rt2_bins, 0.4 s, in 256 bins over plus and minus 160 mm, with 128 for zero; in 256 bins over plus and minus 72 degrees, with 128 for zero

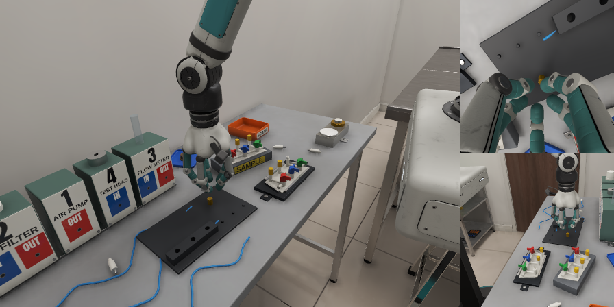R 526 57 70, -1 -1 -100, 100 -5 0, 25, tips 0 -20 147, 20 -7 147, 12 17 147, -12 16 147, -19 -7 147. Camera 191 502 452, 47 -74 -49, -86 -51 -5

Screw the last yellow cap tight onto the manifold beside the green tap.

0 129 130 123 128 128 145 215 128 128 128 128 128 128 128 128 128 128 128 128 128 128 128
